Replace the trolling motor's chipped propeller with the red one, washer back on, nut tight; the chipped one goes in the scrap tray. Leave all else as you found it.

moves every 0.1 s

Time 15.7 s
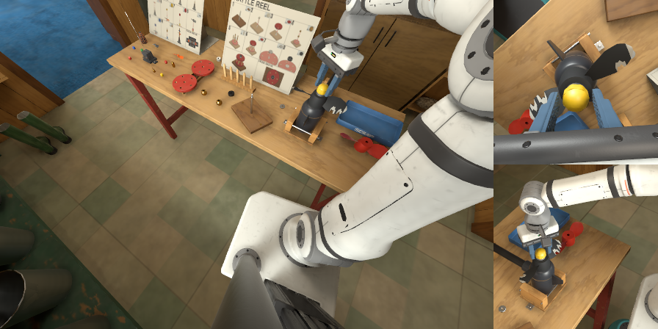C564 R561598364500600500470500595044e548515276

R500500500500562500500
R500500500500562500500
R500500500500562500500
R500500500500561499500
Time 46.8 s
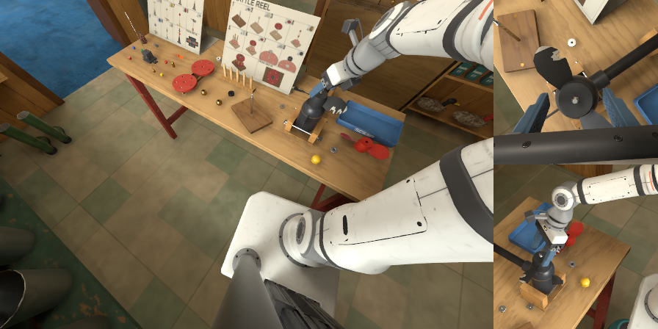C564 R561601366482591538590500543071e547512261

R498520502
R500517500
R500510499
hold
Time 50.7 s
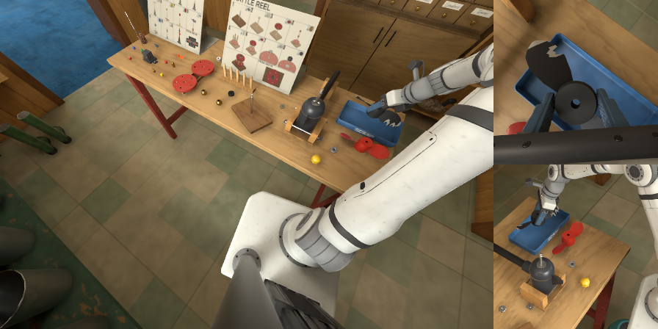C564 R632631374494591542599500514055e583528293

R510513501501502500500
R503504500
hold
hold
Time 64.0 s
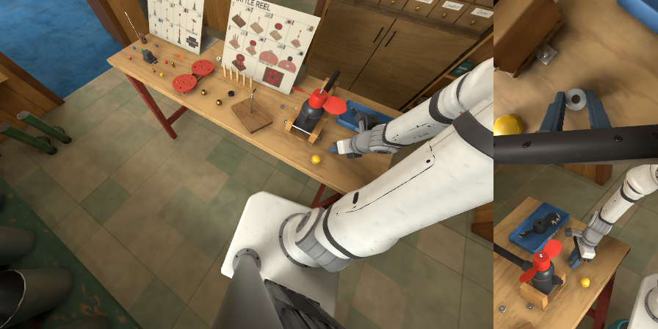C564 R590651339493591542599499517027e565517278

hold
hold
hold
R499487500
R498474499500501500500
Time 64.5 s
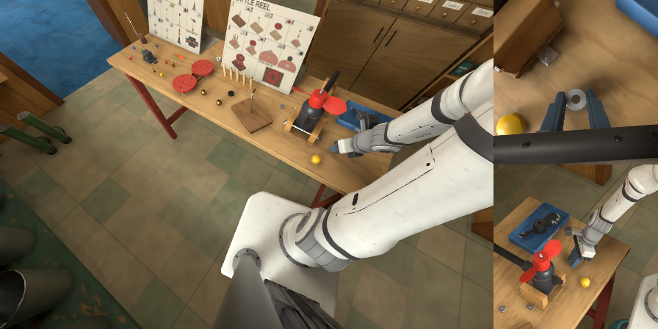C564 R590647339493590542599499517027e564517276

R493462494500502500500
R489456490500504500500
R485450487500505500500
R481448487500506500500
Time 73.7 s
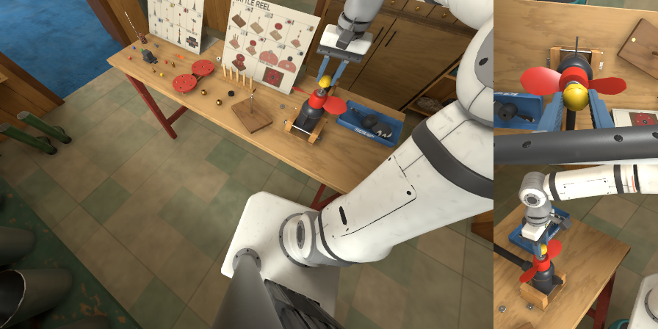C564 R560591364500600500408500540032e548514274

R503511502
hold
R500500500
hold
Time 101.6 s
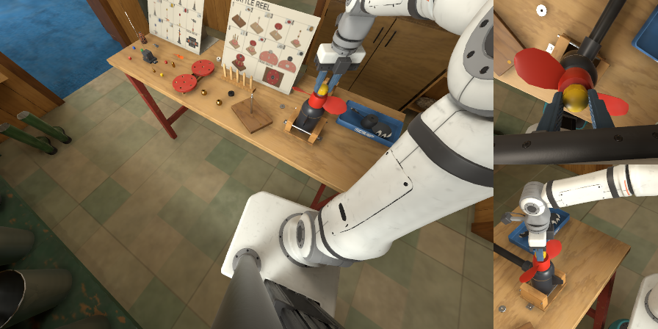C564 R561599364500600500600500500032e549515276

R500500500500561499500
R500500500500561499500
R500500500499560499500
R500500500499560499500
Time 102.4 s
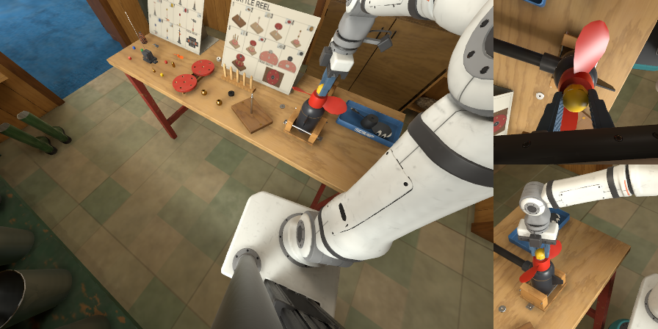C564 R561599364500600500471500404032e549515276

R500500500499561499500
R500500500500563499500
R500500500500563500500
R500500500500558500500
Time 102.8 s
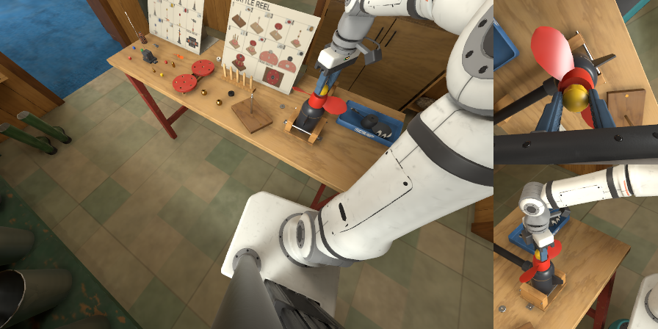C564 R561599364500600500408500460034e549515276

R500500500500538500500
hold
hold
hold
R500500500500502500524
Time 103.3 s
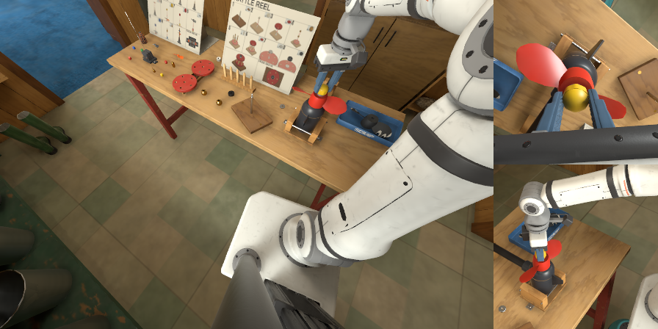C564 R561599364500600500400500491032e549515276

hold
hold
hold
hold
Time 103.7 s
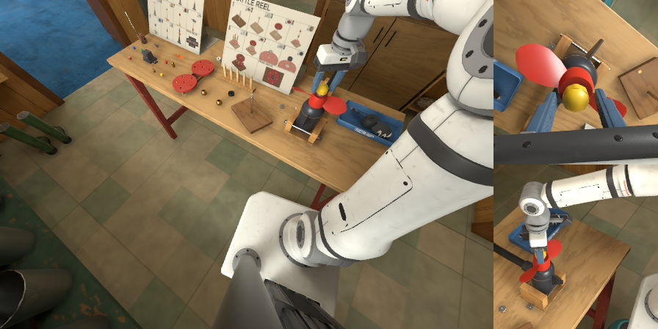C564 R561599364500600500400500492055e549515276

hold
hold
hold
R500492500500500500540
R500478500500500500540
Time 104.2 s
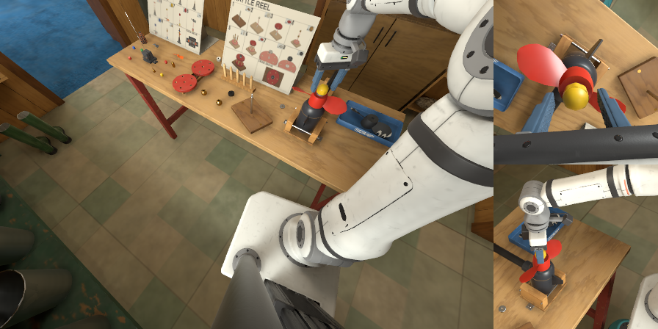C564 R561597364500600500400500493061e549515276

R500467495504499499540
R499462487510495497540
R497461478517491496536
R496463473522489495500
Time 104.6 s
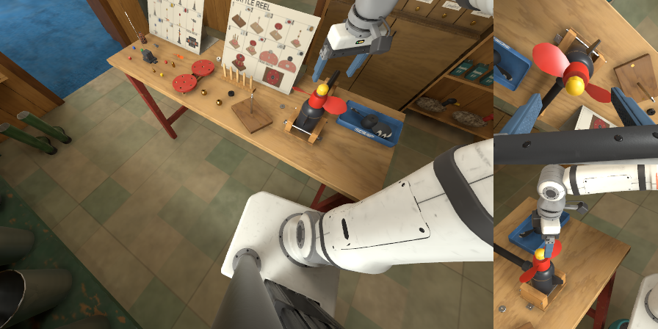C564 R560581358503598518401506484097e546512261

R496469473522489494500
R497475478518491495500
R498484487511494497500
R500493495
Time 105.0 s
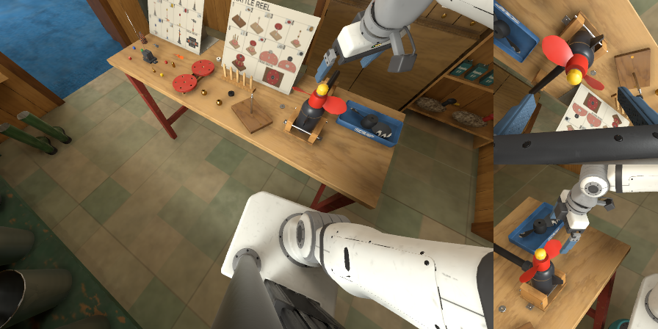C564 R559572351506592539404517476110e543514236

R500499499501500500500
R500500500500500500500
hold
hold
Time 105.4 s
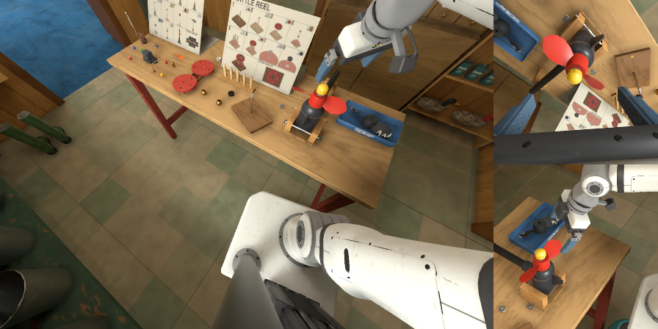C564 R559572350506591540404517476110e543514235

hold
hold
R500500500
hold
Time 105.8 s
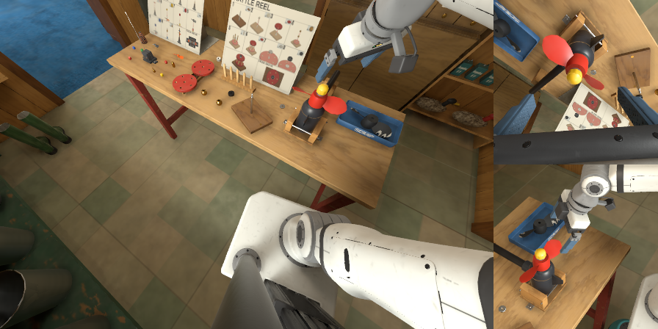C564 R559572350506591540404517476110e543514235

hold
hold
hold
hold
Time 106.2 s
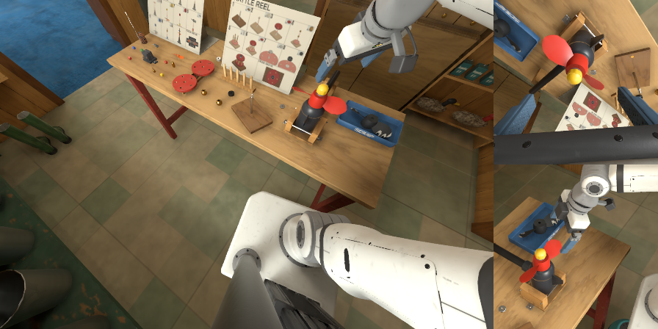C564 R559572350506591540404517476110e543514235

done
